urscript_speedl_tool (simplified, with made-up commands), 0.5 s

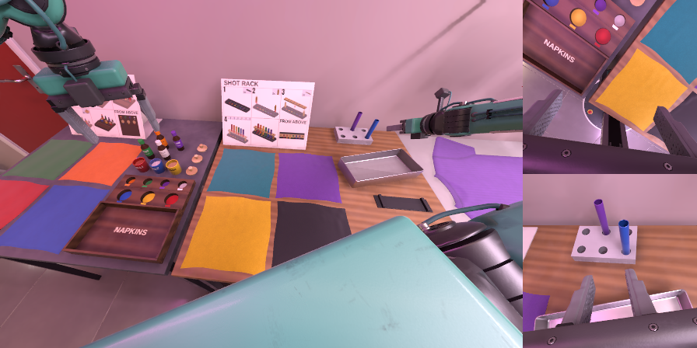R 527 412 576, -12 65 75, 99 1 15, 37. L -291 226 307, 0 100 0, 94 0 35, 110. Base. Camera 1418, 0 77 64, 100 0 0

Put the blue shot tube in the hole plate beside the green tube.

right: speedl(in_tool([0.051, 0.039, 0.184, -0.32, 0.02, 0.25]), a=5)
right: rq_move(170)
left: speedl(in_tool([0.001, 0.000, 0.000, 0.00, 0.00, 0.00]), a=5)
left: rq_move(0)
set_base([0.000, 0.000, 0.000])
